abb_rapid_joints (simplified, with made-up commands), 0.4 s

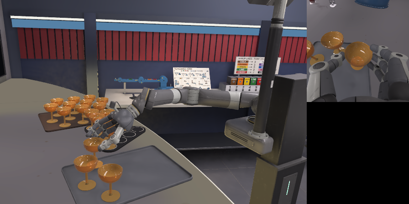R joints -42 90 100 79 75 -60 -39, 139 871 122, -5 82 -57, 100 6 0, 74, tips 0 -48 176, 30 43 178, 0 49 178, -30 42 178. Torso joints 775. Base. Camera -777 1115 575, 84 -45 -29, -46 -88 3
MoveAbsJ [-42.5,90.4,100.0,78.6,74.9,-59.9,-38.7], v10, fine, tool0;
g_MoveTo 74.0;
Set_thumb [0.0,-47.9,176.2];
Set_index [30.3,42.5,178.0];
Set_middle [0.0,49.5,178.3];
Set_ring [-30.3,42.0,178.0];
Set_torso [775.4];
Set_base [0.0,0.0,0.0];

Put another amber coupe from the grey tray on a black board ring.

MoveAbsJ [-32.8,88.2,101.7,93.8,76.6,-67.3,-29.4], v300, fine, tool0;
g_MoveTo 58.9;
Set_thumb [0.0,-45.9,176.2];
Set_index [30.3,43.0,178.1];
Set_middle [0.0,43.6,178.4];
Set_ring [-30.3,42.5,178.0];
Set_base [0.1,0.0,0.0];
